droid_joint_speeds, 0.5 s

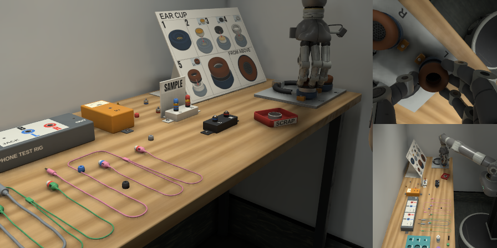R joints 32 75 -58 54 26 97 127, 456 -578 72, -6 9 -99, -58 81 11, 54, tips 0 -41 176, 30 20 178, 0 35 178, -30 20 179. Torso joints 762. Camera 108 540 326, 55 -76 -34, -81 -59 0

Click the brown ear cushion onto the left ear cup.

[-0.15, -0.09, -0.01, 0.36, 0.29, -0.43, 0.01, 0.75, 0.000, 0.000, 0.000, 0.000, 0.000, 0.000, 0.000, 0.000, 0.000, 0.000, 0.000, 0.000, 0.000]
